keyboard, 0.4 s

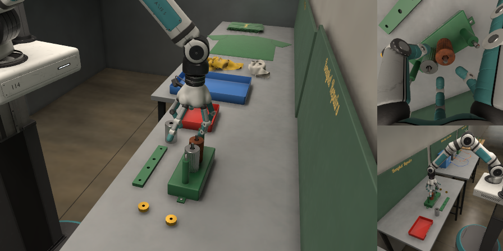R 29 502 862, -1 100 0, 96 1 -28, 63, tips 0 -40 146, 110 -36 132, 23 32 146, -23 32 147, -113 -37 129. Base. Camera 676, 2 50 87, 100 -3 0

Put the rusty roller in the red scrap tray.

> d13 f51 s2 x16 thumb 0 8 -2 index -1 0 1 middle -3 -4 -1 ring 3 -5 -1 little 1 0 1
